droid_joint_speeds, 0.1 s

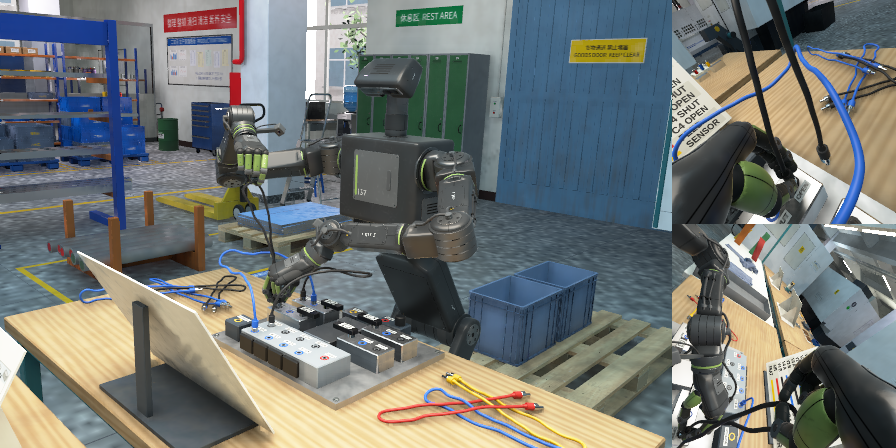R joints 75 43 -45 113 92 -70 -5, 451 -69 357, 19 26 -95, 33 89 31, 0, tips 17 34 107, 19 50 108, 7 45 63, -10 43 56, -22 42 51. L joints 71 37 -93 114 42 -45 65, 429 -8 83, -9 -28 -96, -85 53 -8, 5, tips 15 -38 123, 25 -57 125, 7 -59 126, -10 -42 56, -22 -42 51. Torso joints 451. Base. Camera 1358 1113 612, -69 -69 -23, -71 70 3

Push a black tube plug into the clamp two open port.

[0.00, 0.00, 0.00, -0.01, 0.00, 0.00, -0.01, 1.00, 0.000, 0.000, 0.000, 0.000, 0.000, 0.000, 0.000, 0.000, 0.000, 0.000, 0.000, 0.000, 0.000, 0.000, 0.000, -0.03, 0.00, 0.00, -0.02, -0.02, 0.02, 0.00, 1.00, 0.000, 0.000, 0.000, 0.000, 0.000, 0.000, 0.000, 0.000, 0.000, 0.000, 0.000, 0.000, 0.000, 0.000, 0.000, 0.000, 0.000, 0.000, 0.00]
